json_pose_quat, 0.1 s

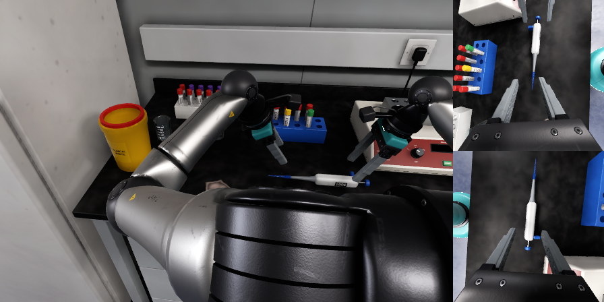R 467 -40 878, 12 32 -94, 99 0 13, 56. L 462 147 917, 31 -42 -85, -95 -17 -27, 44. Camera -86 204 1347, 77 11 -63, 13 -99 -2
{"right": {"position": [0.467, -0.040, 0.878], "rotation": [0.069, -0.689, -0.704, -0.159], "gripper": 0.056}, "left": {"position": [0.462, 0.147, 0.917], "rotation": [0.055, 0.715, -0.644, 0.268], "gripper": 0.044}}

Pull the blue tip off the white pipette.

{"right": {"rotation": [0.070, -0.688, -0.704, -0.159]}, "left": {"position": [0.466, 0.136, 0.896], "rotation": [0.039, 0.695, -0.683, 0.220], "gripper": 0.040}}
